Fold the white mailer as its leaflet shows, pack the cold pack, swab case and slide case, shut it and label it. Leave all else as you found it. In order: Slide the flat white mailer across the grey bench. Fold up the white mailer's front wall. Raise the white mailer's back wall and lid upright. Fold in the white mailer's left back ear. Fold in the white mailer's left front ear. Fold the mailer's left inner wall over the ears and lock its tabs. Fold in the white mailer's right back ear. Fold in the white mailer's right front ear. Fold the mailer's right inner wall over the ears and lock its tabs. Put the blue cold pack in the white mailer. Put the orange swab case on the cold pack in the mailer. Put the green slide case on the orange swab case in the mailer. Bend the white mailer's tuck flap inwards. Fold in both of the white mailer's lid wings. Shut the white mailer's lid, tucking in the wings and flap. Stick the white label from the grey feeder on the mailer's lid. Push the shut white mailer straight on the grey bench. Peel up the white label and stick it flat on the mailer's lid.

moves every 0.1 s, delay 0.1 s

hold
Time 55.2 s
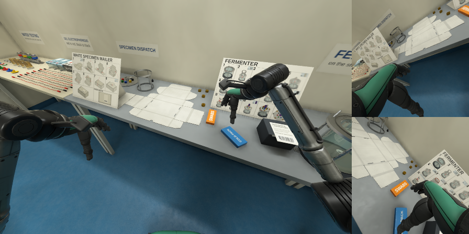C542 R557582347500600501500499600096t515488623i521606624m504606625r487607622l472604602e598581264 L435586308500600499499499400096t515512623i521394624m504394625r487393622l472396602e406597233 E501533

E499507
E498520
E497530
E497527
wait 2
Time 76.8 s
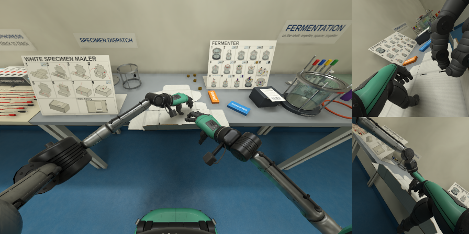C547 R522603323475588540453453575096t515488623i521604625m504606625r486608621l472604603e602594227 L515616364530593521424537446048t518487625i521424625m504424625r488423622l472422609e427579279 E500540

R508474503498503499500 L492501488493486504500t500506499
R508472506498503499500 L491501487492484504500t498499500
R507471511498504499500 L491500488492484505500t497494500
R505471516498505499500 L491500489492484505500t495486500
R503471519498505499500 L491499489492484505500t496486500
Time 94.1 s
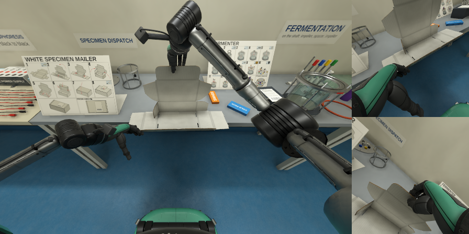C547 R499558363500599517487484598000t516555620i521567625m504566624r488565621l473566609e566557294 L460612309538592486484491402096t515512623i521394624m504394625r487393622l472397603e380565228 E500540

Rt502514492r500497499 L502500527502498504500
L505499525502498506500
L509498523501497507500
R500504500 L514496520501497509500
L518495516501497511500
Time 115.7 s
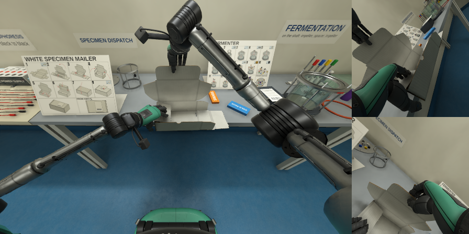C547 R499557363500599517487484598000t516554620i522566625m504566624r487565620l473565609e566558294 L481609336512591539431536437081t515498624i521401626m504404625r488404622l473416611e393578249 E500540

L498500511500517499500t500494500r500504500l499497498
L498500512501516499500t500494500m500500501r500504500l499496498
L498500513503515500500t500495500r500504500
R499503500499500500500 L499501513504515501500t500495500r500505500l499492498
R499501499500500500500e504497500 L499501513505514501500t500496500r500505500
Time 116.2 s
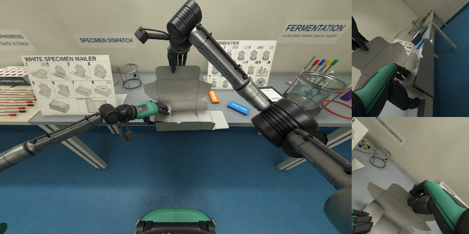C547 R499557363500599517487483598000t516554620i522566625m504566624r487565620l473565609e566558294 L480609342524590537416538462073t515490624i521400626m504403626r488411622l473417611e390567256 E500540

R500500496502500500500e508496500 L500502512505514500500t500496500r500505500
R500501492503500500500e511498499 L500501511506514500500t500497500r500505500
R500501490505500500500e511502498 L501501510506514500500t500497500r500505500
R500502488506500500500e511505496 L501502509506514502500r500505500
R500503487506500500500 L501503508505510504500t500498500r500505500
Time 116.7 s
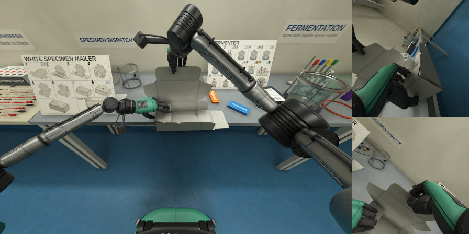C547 R499557359500597524487477596000t516554620i522566625m504566624r487565620l473565609e570557293 L480610348533586538409540489068t515485624i521400626m504403626r488419622l472410609e394570261 E500540

R500503487506500500500 L500503505505504505500t500498500r500499500
R500503488506500500500 L500504503505499506500t500498500r500498500
R500502491504500500500i498480492 L500504502505497506500
R500502495502500500500 L500504502505498506500t500498500e496493502
R500502498 L500504502506498507500
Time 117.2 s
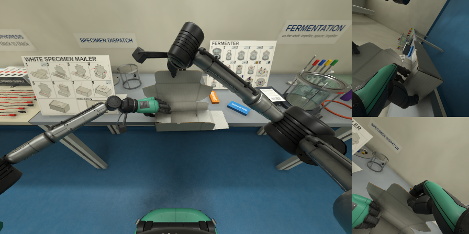C547 R499558354499594533487467594000t516554620i521566625m504566624r487565620l473565609e575561291 L480612350528585544406533496066t515482624i520399626m504403626r488419622l472410609e396570263 E500540

R500501500500500500500 L499504503506498507500t500503500
L499503502505498507500t500496500i500501501m500502500r500486500l500494498
L498503502505498507500
L498503502506499507500
L498503502506499507500t500496499i500504501m500502500r500500499l500499500
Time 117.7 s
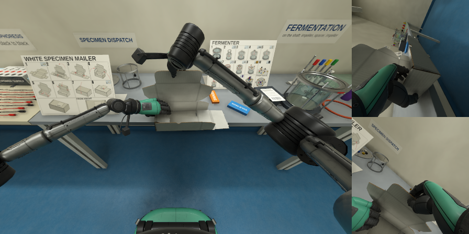C547 R499558353499594534487466593000t516554620i520566624m504566624r487565620l473565609e575561291 L479613352515583554402520496062t515478624i521398625m504405626r488406622l472406607e395567264 E500540

L498502502505499507500t500497499i500505501m500503500r500501500l500501500
L498501503505499507500l500501500
L498501503506499507500t500499500r500501500
L498502502506499507500t500499500i500504501m500501500r500501500
L498502501505499508500m500501500l500500501
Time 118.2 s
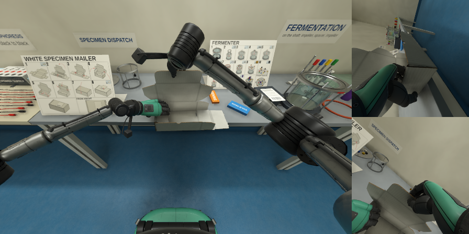C547 R499558353499594534487466593000t516554620i520566624m504566624r487565620l473565609e575561291 L478614353504577563400507497056t516475623i521400626m504408626r488407622l472406607e395566264 E500540

L498502501504499507500t500499500r500501500
L499502501502500505500m500501500
Lt500499500i500504501l500501500
L499502501500500502500r500501500
Lm500501500
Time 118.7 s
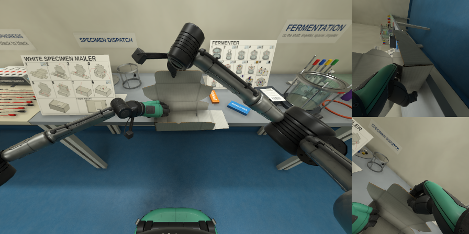C547 R499558353499594534487466593000t516554620i520566624m504566624r487565620l473565609e575561291 L477614353497574567400499497054t516474623i520401626m504409626r488408622l473409609e395566265 E500540

L499502500500500502500r500501500
L499502500500500502500t500499500r500501500
L500502500500500502500l499497499
Lr500501500
L499501500i501503500
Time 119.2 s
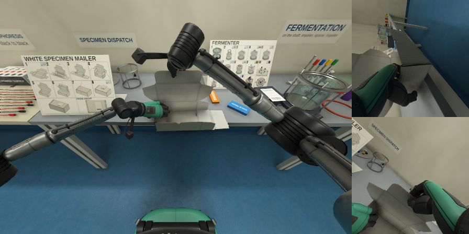C547 R499558353499594534487466593000t516554620i520566624m504566624r487565620l473565609e575561291 L477615354495574567400496497052t516473623i520403626m504409626r488409622l473411609e396566265 E500540

Lm500501500r500501500
L499500500500500501500t500499500
Rm501491496 L499500500r500501500l500499500
L499500500m500501500
Lt500499500r500501500
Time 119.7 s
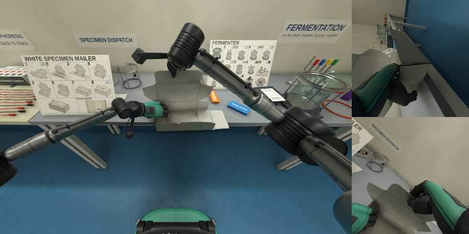C547 R499558353499594534487466593000t516554620i520566624m504565624r487565620l473565609e575561291 L476615354494574567400495497050t516472623i521403626m504410626r488411622l473410609e396566265 E500540

L499500500
L499500500i500503500r500501500
Ll500501500
L499500500m500502500
Lt500499500i500503501r500501500
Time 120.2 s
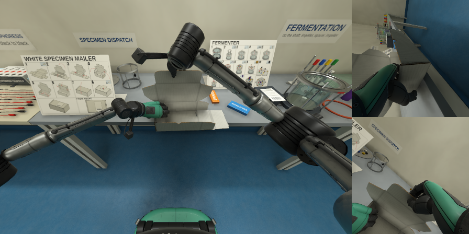C547 R499558353499594534487466593000t516554620i520566624m504565624r487565620l473565609e575561291 L476616354494574567400495497049t516471623i521404626m504410626r488412622l473410609e396566265 E500540

L499500500
hold
Li500503500
hold
Li500503500
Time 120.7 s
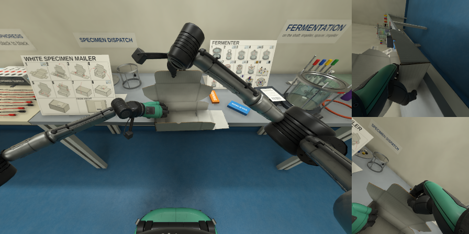C547 R499558353499594534487466593000t516554620i520566624m504565624r487565620l473565609e575561291 L476616354494574567400495497048t516470623i521405626m504411626r488412622l473410609e395566265 E500540

Li500503500r500501500
Lm500502499
Lt500499500l500501500
Li500503501m500502500r500501500
hold
Li500504500
Lt500499500
Li500503500
Lm500502500r500501500l500501501
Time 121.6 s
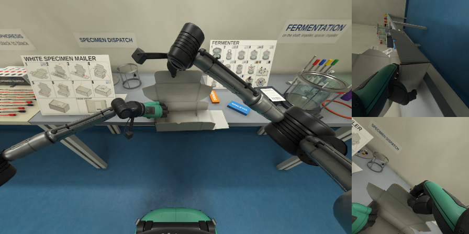C547 R499558353499594534487466593000t516554620i520566624m504565624r487565620l473565609e575561291 L476616354494574567400495497045t516469623i521406626m504413625r488414622l473411609e395566265 E500540

Lt500499500i500503501
hold
Li500503500l500499500
Lr500501500l500498499
Li500503500
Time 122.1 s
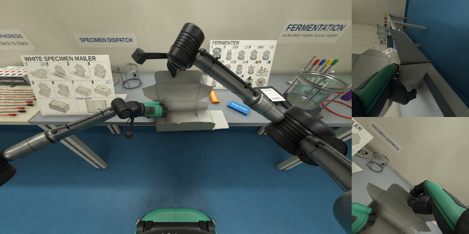C547 R499558353499594534487466593000t516554620i520566624m504565624r487565620l473565609e575561291 L476616354494574567400495497042t516468623i521407626m504414625r488415622l472412610e395566265 E500540

Lt499499499m500502499
hold
Lt500499500m500502500r499501500
Lm500501500
Lr500501500
Li500503500
hold
Lm500502500
Li500503500r500501500
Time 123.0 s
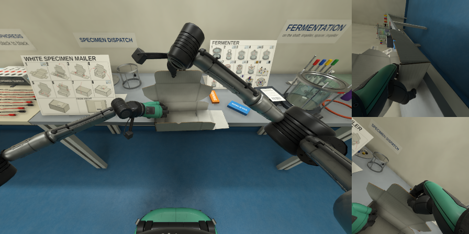C547 R499558353499594534487466593000t516554620i520566624m504565624r487565620l473565609e575561291 L476616354494574567400495497040t516467623i521409626m504415625r488416622l473414610e395566265 E500540

Lt500499500
hold
Lt500498499i500503500m500502500r500501500
Lt500497499i500504500
Lt500496499i500505501m500503500r500501500
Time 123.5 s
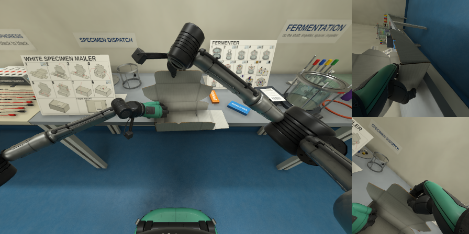C547 R499558353499594534487466593000t516554620i520566624m504565624r487565620l473565609e575561291 L476616354494574567400495497037t516465623i521410625m504416625r488418622l473414610e395566265 E500540

Lt500496499
Lt500496499i500505500m500503500r500501500
Lt500496499i500505500r500501500
Lt500496499i500506500m500503500r500502500
Lt500495498i500506500m500503499r500502500
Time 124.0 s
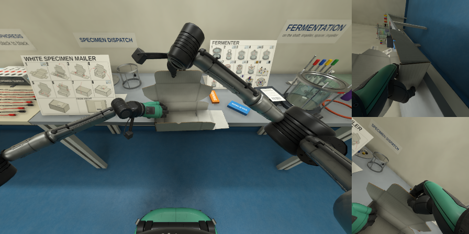C547 R499558353499594534487466593000t516554620i520566624m504565624r487565620l473565609e575561291 L476616354494574567400495497030t516460622i521413626m504418625r488419622l473413610e396566265 E500540

Ri500480493r501498500l499500500 Lt501494498i500506500m500504500r500502500
Lt501492497i500506499m500503499r500502500
Lt501491497i500506499m500503499r500502500
Lt501490496i500506499m500504499r500503500
Lt501489496i500507500m500504500
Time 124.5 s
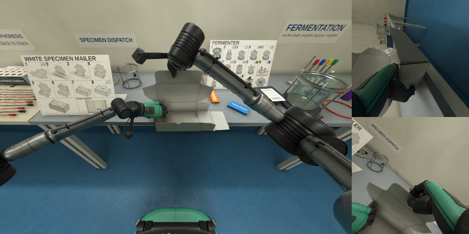C547 R499558353499594534487466593000t516554620i521566625m504565624r488565621l472565609e575561291 L475616354494574567400495497023t516457621i521418625m504422624r488422622l473413610e395566265 E500540

Lt501488496i500508500m500505500
Lt501487495
Lt501485494i500510499m500506499r500502500l499498499
Lt502484493m500507499r500503499
Lt502482492i499511499
Lt502481491i499512498m500507498r500501500
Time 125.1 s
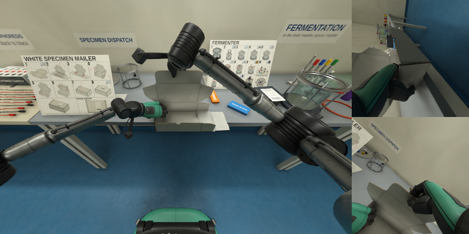C547 R499558353499594534487466593000t516554620i521566625m504565624r488565621l472565609e575561291 L476616354494574567400495497021t516457622i521419625m504423625r488425622l473414610e395566265 E500540

Lt502480490m500508498
Lt502479489i500513498r500501500
Lt503478489r499500500
Lt503477488m500508498
Lt503476488i500514498
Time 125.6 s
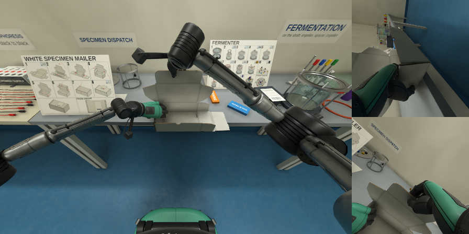C547 R499558353499594534487466593000t516554620i521566625m504565624r488565621l472565609e575561291 L475616354494574567400495497019t516456621i521420625m504424625r488427621l473415610e395566265 E500540

Lt503476487m501509498
Lt503475487i499515498m501510498r501501500
Lt503475486i499516498r501503500
Lt503474485m500510497r500504500
Lt503474484i500516497m500511497l500497499
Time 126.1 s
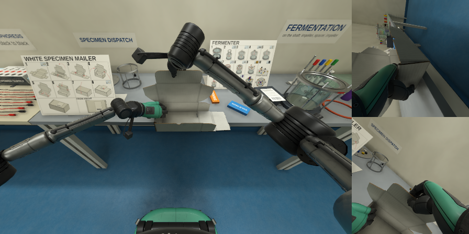C547 R499558353499594534487466593000t516554620i521566625m504565624r488565621l472565609e575561291 L475616354494574567400495497014t517453621i521423625m504425625r488427621l473415610e395566265 E500540

Lt503473484i500515497
Lt503473484m500510498
Rr500497499l501501500 Li499513497r500503499
Lm500510498r501505499
Lt503473483i499514497m500511497r501506499
Rl500499500
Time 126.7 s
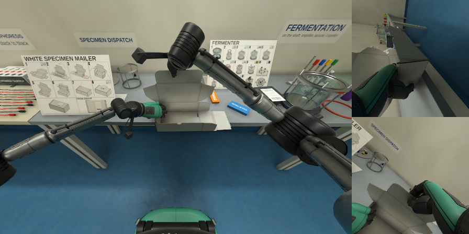C547 R499558353499594534487466593000t516554620i521566625m504565624r488564621l473566609e575561291 L475616354494574567400494497007t516450620i521427625m504429625r488430621l473414610e395566265 E500540

L501500500t502477487i500511498m500509498r500504499
L501502500t501483492i500506499m501507499r500502499
L501505500t501487494i500504499m501505499l499496499
L501507500t501490496i500502500m500504499
L501508500t501491496i500501500r500502500
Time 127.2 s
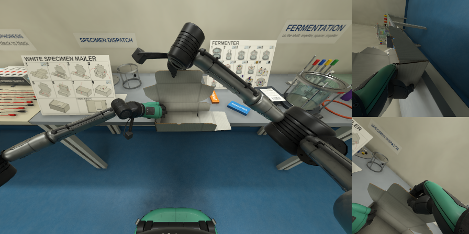C547 R499558354499594534487466593000t516554620i521566625m504565624r488564621l473565609e575561291 L476616354494574567400495497008t516451621i521427625m504429625r488430621l473412610e395566265 E500540

Lt501493497i499500500m500503499
L500507501t501493497i500499500r500501500
Lm501502500
Lt502493497i500502499
Lm500501500
Lm500502500
Li500501500
hold
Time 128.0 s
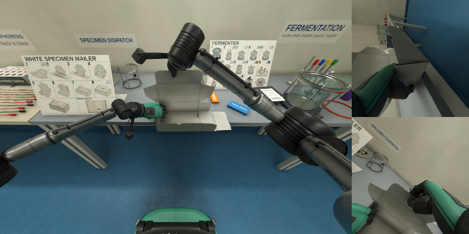C547 R499558354499594534487466593000t516554620i521566625m504565624r488564621l473565609e575561291 L476617354494574567400495497010t515453622i520427625m504429625r487430621l472410609e396567265 E500540

Lm500502499
Lt502493498
Lt503486494i500505500m500504499
L499507501t505474486i500512498m500508498r500503499l500501500
L499508501t506468480i500515496m500510497r500504499
L500509501i500515496l500501500
Lt507468480i500516496m500512497l500502501
Lr501504499
L499510501t507467479m501511497
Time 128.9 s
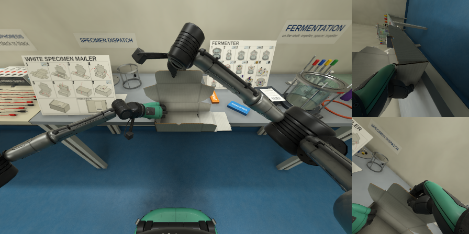C547 R499558354499594534487466593000t516555620i520566625m504565624r488564621l473565609e575561291 L476617354494574567400495497007t515452622i521429625m504430625r487431621l472412609e396567265 E500540

Ll500499500
L499509501500499501500
hold
L500510501
hold
Lt505468480i499516495m500512496
hold
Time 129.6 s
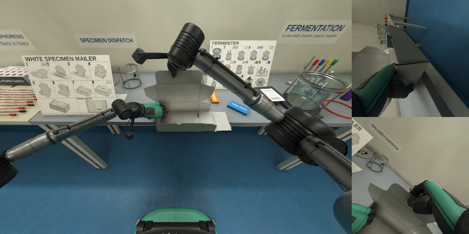C547 R499558354499594534487466593000t516555620i520566625m504565624r488564621l473565609e575561291 L476617354494574567400496496007t514452622i520429624m504430625r488431621l472413610e396567265 E500540

hold
Lt505472484i500513497m501510497r500503500
L499510501t504479489i501508498m501507498r500502500l500498499
Lt503484492i501505499m500506498
Lt503487495i500503500m500505499
Lt502489496i500503500m500504499r500501500l500496499
L499511501t502491496i500502499
Lt502491497i500501500m500503500
Lt503492497
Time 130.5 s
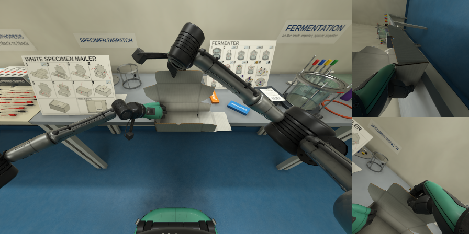C547 R499558354499594534487466593000t516555620i520566625m504565624r488564621l473565609e575561291 L476617354494574567400496496009t514453623i521429625m504430625r488431621l473411609e396567265 E500540

Lt503492497
Lt503492497i500501500
hold
L498510501i500500499m501502499r500501500
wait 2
Lt503493497
Rt502517491i500483494m500493497r499499500l500501500 L498509501t503491496i500501500
Rt501510495i501486496m500495498r499500500 L499506501t503490496m500503500
Rt501506498i501489497m500496499r500501501 L499503501500500500500
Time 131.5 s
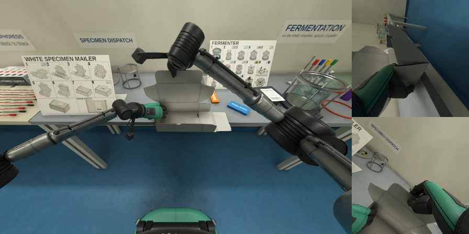C547 R499558354499594534487466593000t516554620i521567625m504565624r487564621l473565609e575561291 L476617354494575566400495496010t514454623i521428624m504429625r488430621l473410609e396567266 E500540

Rt500504498i500491497m500497499 L500500501i500502500
R499502502t499503499i499492498m500498500r501499500 L500498502m500504499
R499502505t499503499i499493498m500499500 L500498506t503489496
R500502509t500503499i500494499 L500498509t502489496
R500502511 L500499510
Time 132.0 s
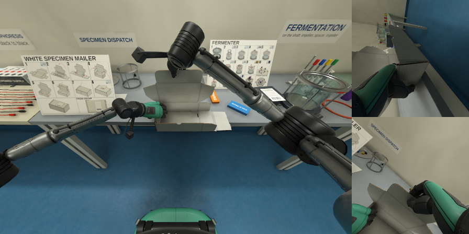C547 R499558354499594534487466593000t516552622i521566625m504565624r488564621l473566609e575561291 L476617354494575566400495496010t516453623i521428624m504429626r488431621l473410609e396567266 E500540

R499502510i500495499 L500499510t500490496
R499502509t500503499l500499500 L500499509
R500502507 L500499507
R500502504 Lt499489495
hold
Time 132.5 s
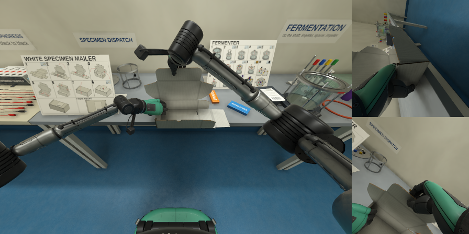C547 R499558359499594534487466593000t516551622i521566625m504565624r488564621l473565609e574560291 L476617359494575566400495496009t517453623i521428624m504429626r488430622l473410609e398567268 E500540

Rm500500499
Ri500496499
Lt500482491i500506499m500506498r500502499
Rm500500501 Lt502471483i500513498m500510497r500504499l500501500
Lt503465477i500517496m500512496r500505499
Ll500502501
Rm500499500 Lt503466478m500512496r501505499l500503501
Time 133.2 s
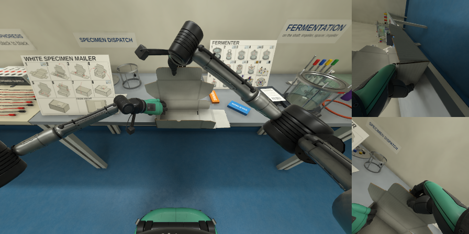C547 R499558359499594534487466593000t516552622i521567625m504566624r488564621l473565609e574560291 L476617359494575566400495496004t516450622i521432625m504431625r487431621l473411609e399567268 E500540

R499501500 Ll500502501
Lr501506499
Ll500499500
hold
hold
hold
hold
Rt501504498
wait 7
L500500500
L500503500
L500506500
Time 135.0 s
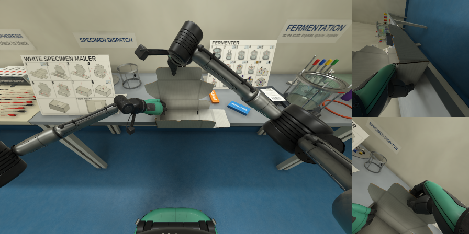C547 R499558359499594534487466593000t516552622i521567625m504566624r488564621l473565609e574560291 L476617359494575566400495496004t516450622i521431625m504431625r488432621l472413610e398567268 E500540

L500508500
Rm500501500 L500511500
L499513500
Rm500499500 L499514500
L499516500t506467479i499515496r500505499l500499500
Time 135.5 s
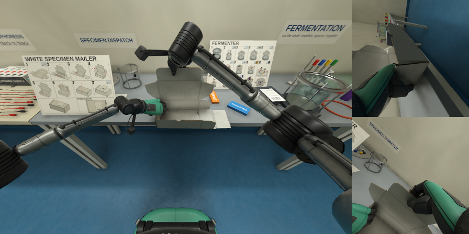C547 R499559360499594534487466593000t516552622i521567625m504566624r488564621l473565609e574560292 L476617360495575566400496496004t515450622i521432624m504431625r488431622l472413610e399567269 E500540

hold
Rt501505498 L499517500
hold
hold
L498517501
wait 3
Lt505470481i500512496m501510496
Lt504474485i500509497m501509497r500504499
Lt504478488i500507498m501507497l500498499
L498518501t504481490i501505499m501507498r500503499
Lt503483492m500506499
L498517500t503484493i500503500
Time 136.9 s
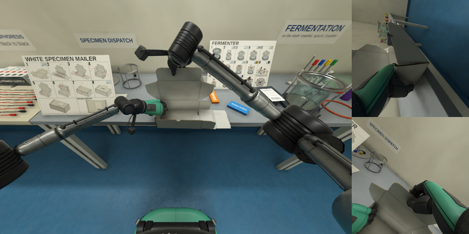C547 R499559360499594534487466593000t516552622i521567625m504566625r488564621l473565609e574560292 L476618360495575566400497496004t514451623i520432624m504432625r487432621l473414610e399568269 E500540

Lt503485494m500505499r501502500
L497517501
L497517501t504486494i500502500
Rm500501500
Rm500500499
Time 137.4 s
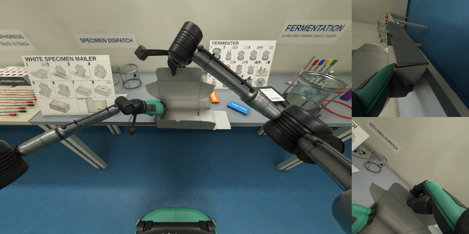C547 R499558360499594534487466593000t517552622i521567625m504565625r488564621l473565609e574560292 L476618360495575566400497496005t513452623i520432625m503432625r488431622l473414610e399568269 E500540

Rt501505498 L497517501
Rm500499500
L496517501
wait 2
Rt501509495i500493498m500499499r500499500 L497514501501500501500t503491496i500501499m500503499r500502500l500497499
Rt503521488i499487496m500495498r500498500 L497511501t501497499i500501500m500501500r500501500l500499500
Rt504530480i499480493m501492497r500496499 L498507501t500501500i500499500m500499500r500499500
Rr500496499 L499503501501500500500t500501500m500499500r500498500l500498500
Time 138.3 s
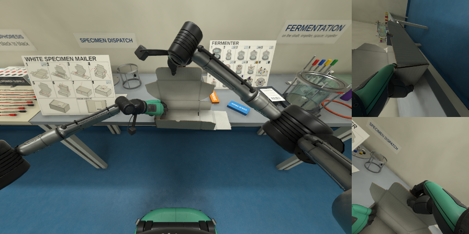C547 R499558360499594534487466593000t517554621i521567625m504565624r488563621l473565609e574560292 L477618360494576565400496496006t513453623i520432624m503431625r488431622l473414610e399568269 E500540

Ri499479493r500496499 L499500501t500501500i500498500m500498500r500498500l500498499
Rm500492497 L500497500t500502500i500497500m500498500r500497500l500497499
L501497500t501509500i500493500m500494500r500494500l499492497
L502498500t502522500i500492500m500493500r500493500l499489496
L503498500t502524500i501495501m501496500r500496500l499492497
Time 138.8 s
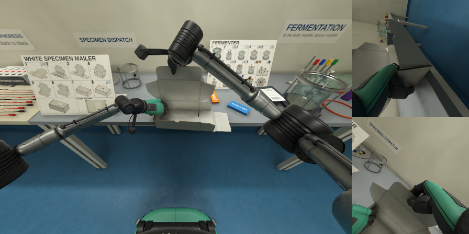C547 R499558359499594534487466593000t517555620i521568625m504565624r487562621l473565609e574560291 L477617359494576565400496496016t513458624i520427625m503427625r488427622l473412610e399567268 E500540

Ri499478492r500499500 L504498500t501516500i501499501m501500500r500501500
L504499500t501506500i500502500m500503500r500503500l499499499
L503499500t500499501i500504500m500504500r500504500
L503499500i500504500m500504500r500504500l499500500
L504499499t500497500i500504500m500503500l499500500
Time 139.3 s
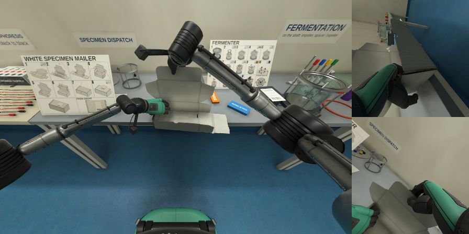C547 R499559359499594534487466593000t517555620i520568625m504565624r487562621l473565609e574560291 L479616359495575566400496496040t515480624i521424625m504426625r488426622l473408608e400568269 E500540

Lt500498500i500503500l500501500
Lt500498500
Ll500501500
hold
Rt503527482r501498499 Lt501500500i500503500m500503500r500503500
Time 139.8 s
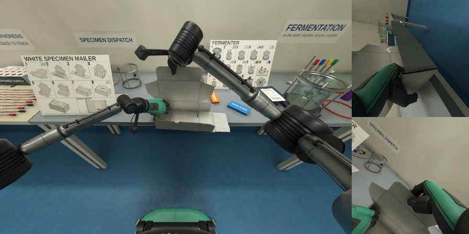C547 R499559359499594534487466593000t517555620i520567625m504565624r487562621l473565609e574560291 L480616359495575566400497496034t515478625i521428625m504429625r488428622l473414610e400568269 E500540

L500501501i500505500m500505500r500505500l499499499
L498501501t500501500i500505500m500505500r500505500l499499499
Rr500496499 L497501500i500505500m500505500r500505500l499498499
L497501500i500505500m500505500r500505500l499497498
L497501501i500505500m500505500r500505500l499497498
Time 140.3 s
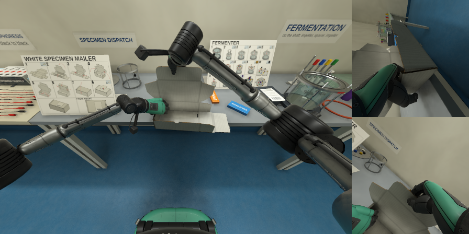C547 R499559359499594534487466593000t517555620i520568625m504565624r488562621l473565609e574560291 L479616359495575566400497496029t515478625i521434625m504435625r488434622l473418611e400568269 E500540

Rr500498499 L497501501i500505500m500505500r500505500l499492498
L497500501i500506500m500505500r500505500
L497500500i500506500m500505500r499506500
L497500501i500506500m500505500r499506500
L497501501i500506500m500506500r500501499
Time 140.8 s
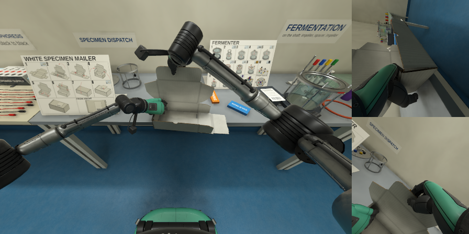C547 R499559359499594534487466593000t517555620i520568625m504565624r487562621l473565609e574560291 L478616359495575566400497496021t515479625i521443626m504442626r488442622l472411609e399567268 E500540

Lt501490498i500504498m500502498r501503499
L497501500t502474493i499511495m501505497r501504498l501501500
L497502500t504463485i499518490m501509494r501505498l501502501
Rt502526482m500493498r501496499 L498502501t503469486i498520489m501511494r501507497l500504501
L499502501t504470486i500523488m501514493l500502500
